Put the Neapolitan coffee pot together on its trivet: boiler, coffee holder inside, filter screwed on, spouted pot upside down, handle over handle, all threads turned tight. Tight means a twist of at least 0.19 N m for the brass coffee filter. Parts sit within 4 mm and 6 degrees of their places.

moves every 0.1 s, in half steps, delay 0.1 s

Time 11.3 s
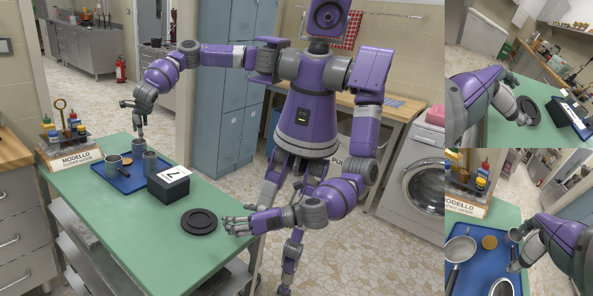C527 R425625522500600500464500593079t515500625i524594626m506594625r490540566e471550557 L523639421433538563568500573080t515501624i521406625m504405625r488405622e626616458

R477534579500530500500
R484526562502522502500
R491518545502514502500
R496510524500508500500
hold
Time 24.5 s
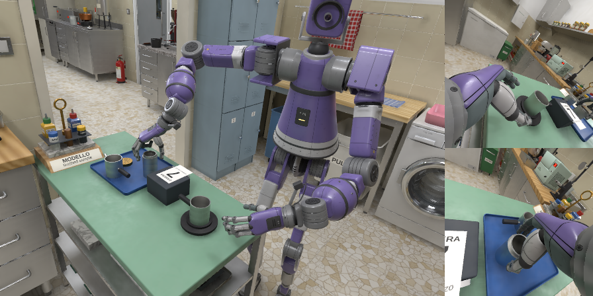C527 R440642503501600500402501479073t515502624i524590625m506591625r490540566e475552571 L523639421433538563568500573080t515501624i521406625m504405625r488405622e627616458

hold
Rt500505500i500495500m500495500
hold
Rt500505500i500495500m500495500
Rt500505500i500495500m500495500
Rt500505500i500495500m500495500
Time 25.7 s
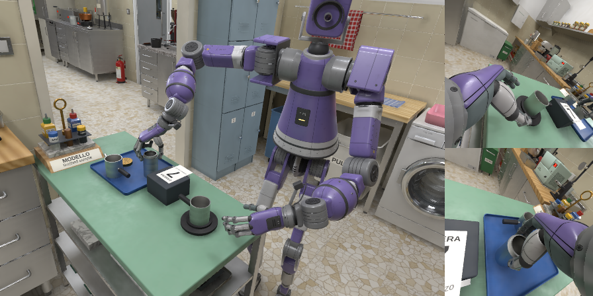C527 R440642503501600500402501479054t515510624i524578625m506579626r490540566e475552571 L523639421433538563568500573080t515501624i521406625m504405625r488405622e627616458

R500468500t501524496i499490498m500490497
R500454500t502524496i499487498m500487497r500500497
R500452500r500500497
R500468500i499487498
R500488500r500501497
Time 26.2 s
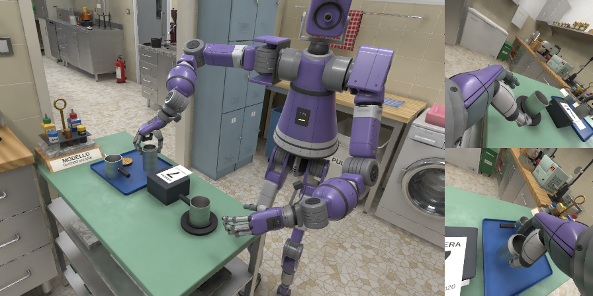C527 R440633503501600499402501479051t515513625i524579625m506580625r490540561e476551575 L523639421433538563568500573080t515501624i521406625m504405625r488405622e627616458

hold
hold
R501476496r500501498
R506448491500498500500
R516428474500492500500
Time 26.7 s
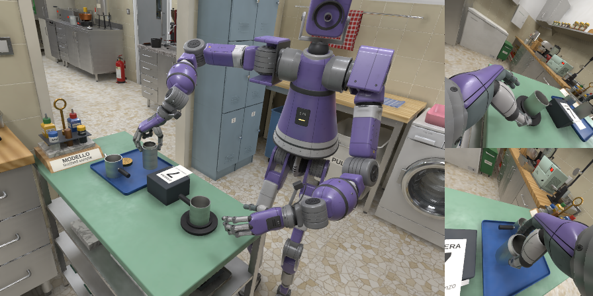C527 R440630502501600500402501479051t515513625i524579625m506579625r490542558e476551576 L523639421433538563568500573080t515501624i521406625m504405625r488405622e627616458

R528426454500488500500r500501498
R539436435502484500500
R549450421502480500500
R556468416500478500500e479484440
R560480414500476500500
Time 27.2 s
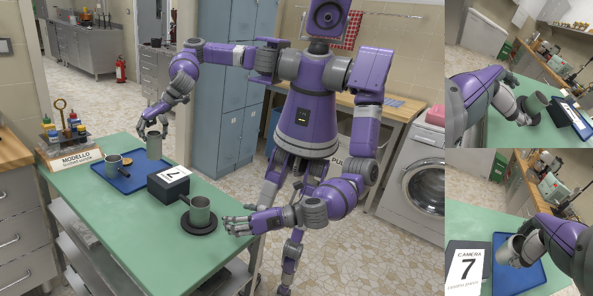C527 R449613489500600500405500468051t515513625i524579625m506579625r490543555e475548572 L523639421433538563568500573080t515501624i521406625m504405625r488405622e627616458

R562488417500476500500
R566496415500476500500
R566502417498478500500
R568506418498478500500
R568510420500478500500
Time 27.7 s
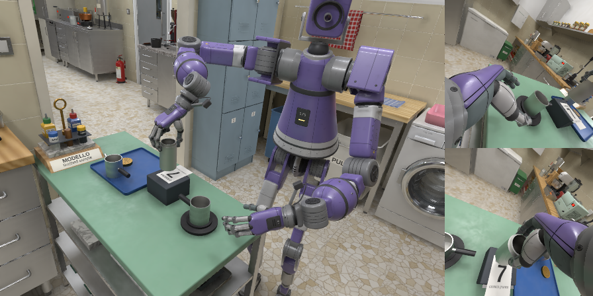C527 R466610467500600500415500448051t515513625i524579625m506579625r490543555e471545552 L523639421433538563568500573080t515501624i521406625m504405625r488405622e627616458

R570512420500476500500e503496415
R569516424500476500500e509498420
R570518428498478500500e513504421
R567518436498480500500
R557516446500484500500
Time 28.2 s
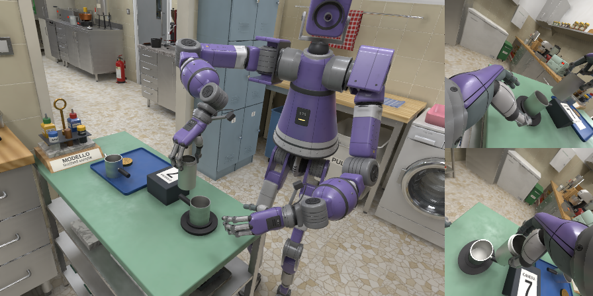C527 R485614446500600500428500431051t515513625i524579625m507579625r490543555e472545530 L523639421433538563568500573080t515501624i521406625m504405625r488405622e627616458

R541510460500488500500
R528510476500490500500
R514504488
hold
R500500498
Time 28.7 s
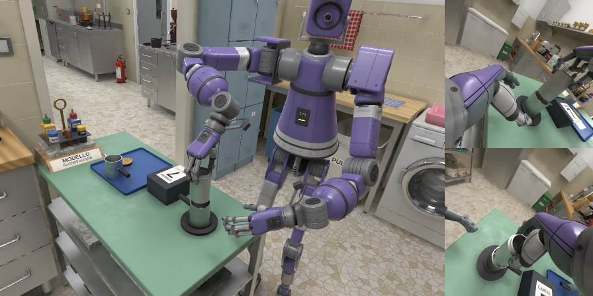C527 R495617436500600501435500424051t515513625i524579625m507579625r490543555e475547519 L523639421433538563568500573080t515501624i521406625m504405625r488405622e627616458

R500500500
hold
Rt503524495
R500500500
hold
hold
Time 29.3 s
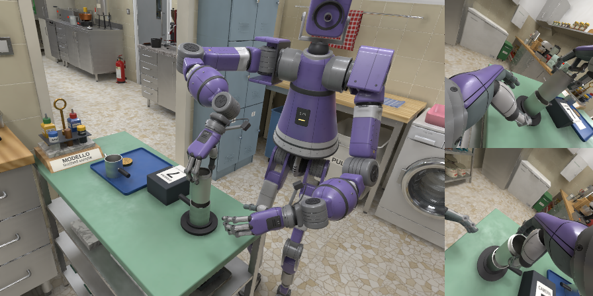C527 R495617436500600500435500424051t516513624i524579625m506579625r490543555e475547519 L523639421433538563568500573080t515501624i521406625m504405625r488405622e627616458

R500506502500500498500
R499512504
R500514502500500498500
R500516500
R500518500
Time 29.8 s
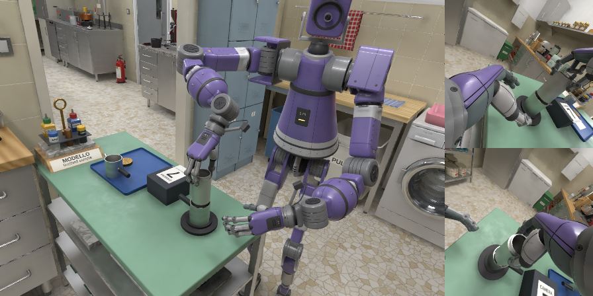C527 R495619437501600501435501424051t516513624i524579625m506579625r490543555e475548519 L523639421433538563568500573080t515501624i521406625m504405625r488405622e627616458

R500524500
R500534500t501524496m499488497
R500546500
R500554500
R500556500
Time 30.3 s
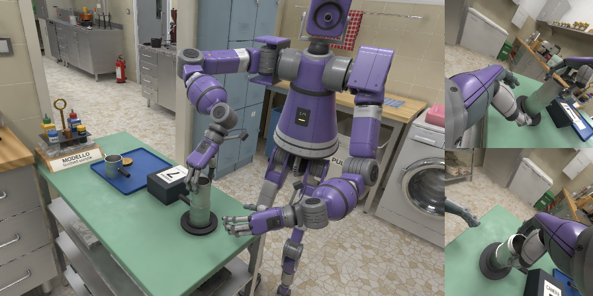C527 R495627437501600501435501424051t516513624i524579625m506579625r490543555e476553518 L523639421433538563568500573080t515501624i521406625m504405625r488405622e627616458

R500546500
R500532500
R500522500
R500514500t500524495
hold
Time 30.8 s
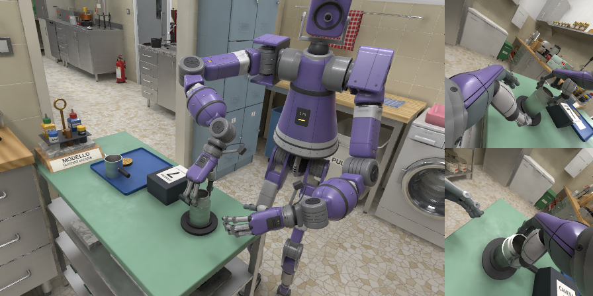C527 R495638437501600501435501424051t516513624i524579625m506579625r490543555e477559516 L523639421433538563568500573080t515501624i521406625m504405625r488405622e627616458

hold
Rt500519497i499491499m500491498
Rt500506500i500497500m500497500
R500502502500502500500t501500500i500501500m500501500
Rt501499500i500501500m500501500
R500502500t500499500i500502500m500502500
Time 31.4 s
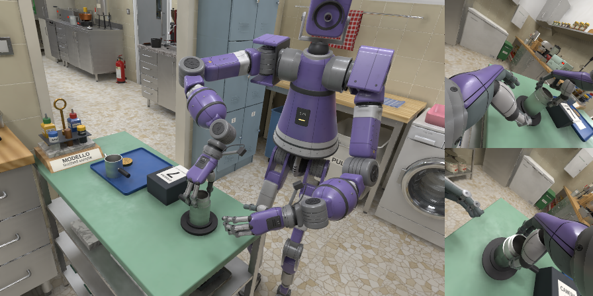C527 R495639436501600500435501424053t515511624i524579625m506580625r490543555e477559516 L523639421433538563568500573080t515501624i521406625m504405625r488405622e627616458

R500498500t500498500i500502500m500502500 L496500501502498500500
R500476500t500495500i500506500m500506500r500499502 L482502509509494506500
R498452502m500506500r500499505 L466502521518490513500e480508523
R491446509500502500500t500498500m500504500r500497506 L452504523526486516500e470508524
R478454521500506500500r500498506 L448506518526484514500e462506524
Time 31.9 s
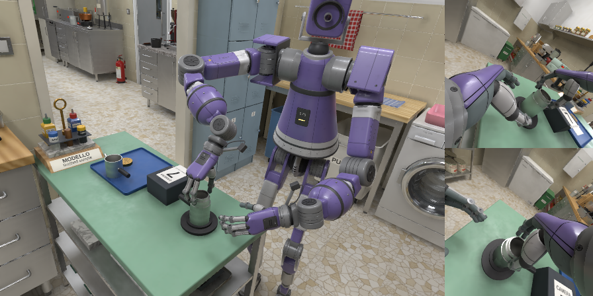C527 R495634437501600500435501424064t516507624i524585625m506586625r490542558e476557517 L519638423428531563565498576080t515501624i521406625m504405625r488405622e624617460

R457468544500516500500r500499505 L455504513520488511500
R435474564500524500500r500500504e479478566 L466500509513492508500
R423488579500530500500e482484576 L483502505
R418494580500532500500 L494502501
R418500582500532500500
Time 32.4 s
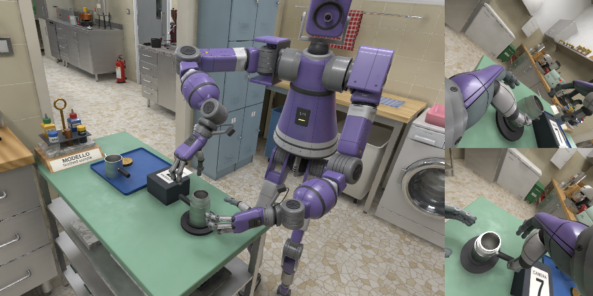C527 R482626449501600500423500436065t515507624i524586625m506587625r490540565e472551531 L509639426421514560559491580080t515501624i521406625m504405625r488405622e616618465

R420508580502530500500 L500502500
R418510580502532500500
R418510582500532500500
R420512580500530500500
R418514582502532502500
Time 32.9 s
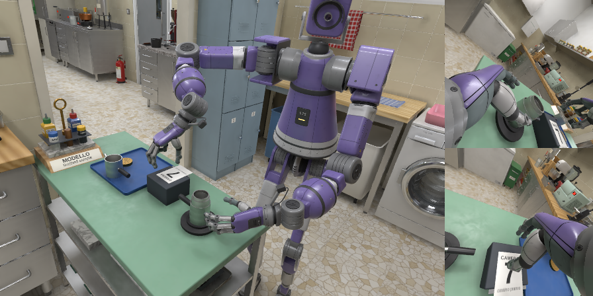C527 R460627471501600500408501461065t515507624i524586625m506587625r490540566e471551551 L509639426421514560559492580080t515501624i521406625m504405625r488405622e616618465

R420518580502532502500
R422520581500530500500
R423520579500530500500
R423522579500530500500e506496527
R421526578500532500500
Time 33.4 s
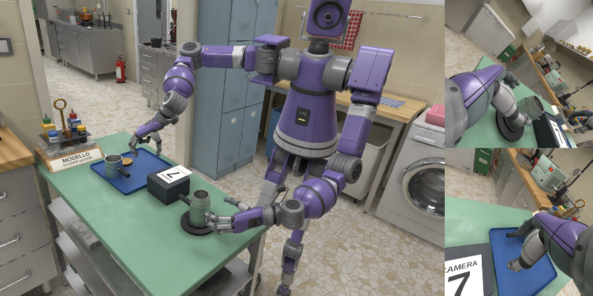C527 R438632493501600500401501489065t515507624i524586625m506587625r490540566e473552565 L509639426421514559559492580080t515501624i521406625m504405625r488405622e616618465

R423528579502530502500
R425532579502530502500
R425536575500530502500
R433540566500526500500
R444542556502522500500
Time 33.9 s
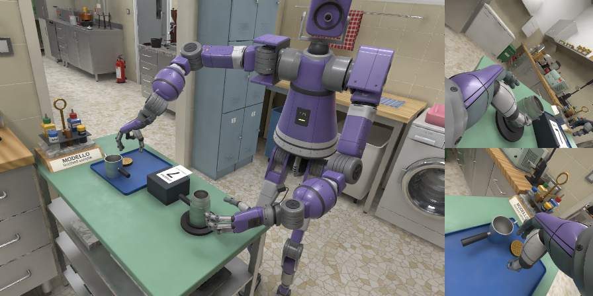C527 R417640514500600500401500517065t515507624i524586625m506587625r490540566e473553567 L509639426421514559559492580080t515501624i521406625m504405625r488405622e616618465

R464540537502514502500
R481532519500506502500
R493520507
R497508504500502500500
R500502500
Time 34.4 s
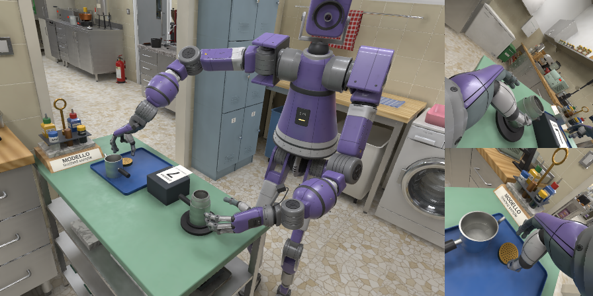C527 R408649523500600500404500528065t515507624i524586625m506587625r490540566e473557563 L509639426421514559559492580080t515501624i521406625m504405625r488405622e616618465

hold
hold
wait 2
R502524498 L482504513
R504548499 L461506526502500500500
R504554499 L452508533
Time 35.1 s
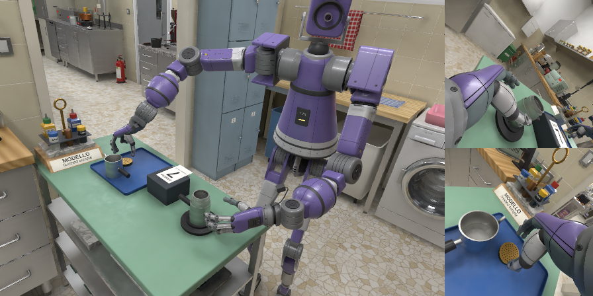C527 R409651523500600500404500529065t515507624i524586625m506587625r490540566e473558561 L508639426421514559559492580080t515501624i521406625m504405625r488405622e615618465

R500542500e498516473 L454506533
R500522500 L463504528e477494506
L470504524e484494497
L482502511e493494495
hold
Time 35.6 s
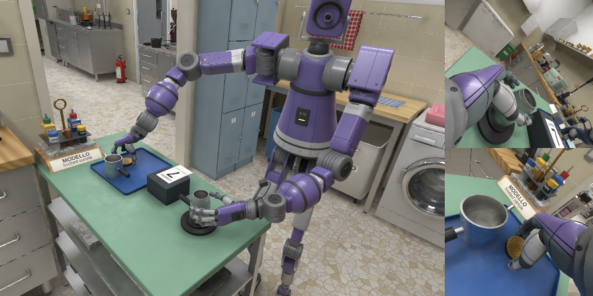C527 R409660522500600500404500529065t515507624i524586625m506587625r490540566e472562556 L496640434421513560559491580080t515501624i521406625m504405625r488405622e608617467

hold
hold
Rt500504500i500497500m500497500 Lt500497500i500503500m500503500r500503500
Rt500506500i500495500m500495500 Lt500494500i500505500m500505500r500505500
Ri500495500 Li500505500m500505500r500505500
Rt499505500i500495500m501495500 Lt500495500i500505500m500505500r500505500
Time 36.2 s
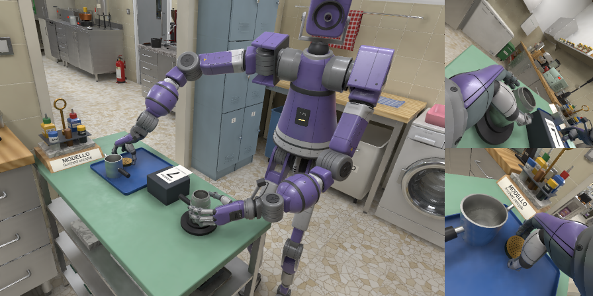C527 R409660522500600500404500529059t516510624i524584625m506584625r490540566e472562556 L496641435421514560559491580075t515498624i521409625m504408625r488408622e607617467

Rt499505500i500495500m501495500 Lt500495500i500505500m500505500r500505500
Rt500499500i499500500m500499500 Lt500495500i500505500m500505500r500505500
Rt501509500i499497500m500497500r500500499 Lt500495500i500505500m500505500r500505500
Rt502518498i499493499m499493498r500500497 Lt500500501i500505500m500505500r500505500
Rt502525496i499489499m500489498 Lt500501500i500505500m500505500r499500500
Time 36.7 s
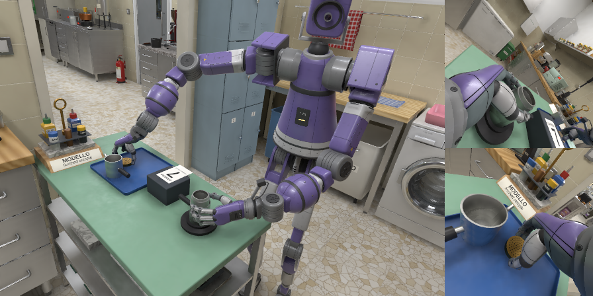C527 R409660522500600500404500529054t515512624i524580625m506581625r490540566e472562556 L496641435421514560559491580060t515491624i521417625m504416625r488415622e607617467

R500498500m500489497r500500497 Li500505500m499500500r500499500
R500484500t501524495i499487498m500488497r500500497 Lt500501500i500505500m500499500
R500468500 Lt500501500i500505500
R500454502r500501497 Lt500492500i500503500m500503500r500501500
R500452500 Lt501477498i500508499m500507499r500503500
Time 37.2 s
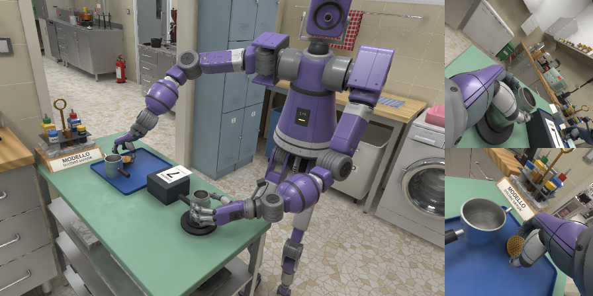C527 R409657522500600500404500529051t515514624i524579625m506580625r490540561e472560558 L496641435421514560559491580059t515494625i521423625m504417625r488416622e607617467

R500468500t502524496r500501497 Lt503464494i500516497m500510498r500505500
Lt503463492i499520495m500510497r500505500
Lt503463491i499523494m500513497r500505499
Rr500501499 Lr500505499
R502498498500498500500
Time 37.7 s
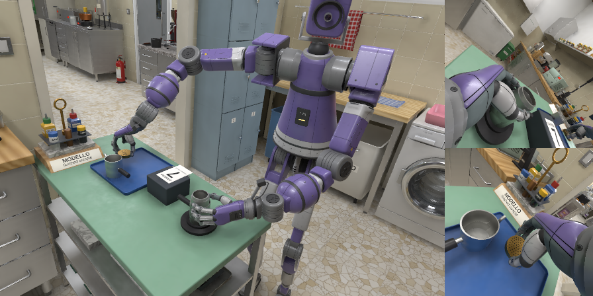C527 R409650522500600500404500529051t515514624i524579625m506580625r490541557e473557562 L496641435421514560559491580053t515489624i521423625m504419625r487418622e607617467

R510480487500492502500 Lt502463491
R521460473500484502500
R539452449500472502500
R556454430502462502500
R563462423502456502500
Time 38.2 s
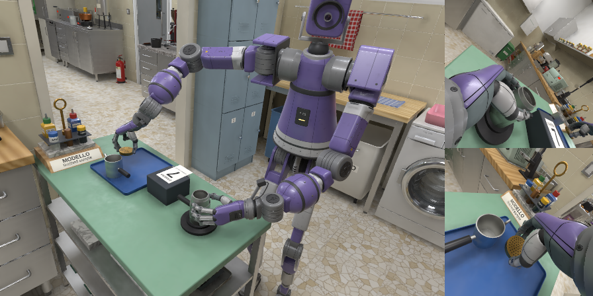C527 R414643516499600500401499517051t515514624i524579625m506580625r490542556e473554566 L496641435421514560559491580053t515489624i521423625m504419625r487419621e607617467

R568468418499452504500
R570474420499452504500
R574478419500450502500
R574480419498450502500e496492487
R576482419498450502500
